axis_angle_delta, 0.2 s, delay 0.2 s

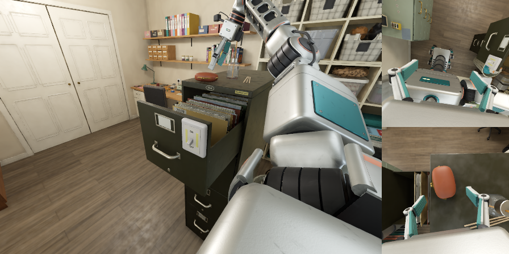R 482 -746 403, 40 2 -92, 19 -98 6, 116. L 342 -26 513, 0 0 -100, 0 -100 0, 144. Camera 98 -71 470, 55 -69 -46, -78 -62 0

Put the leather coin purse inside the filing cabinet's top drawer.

right position: 2.1 -0.1 -4.6; rotation: 0.72 0.69 0.01 2.1
left position: 0.0 0.0 0.0
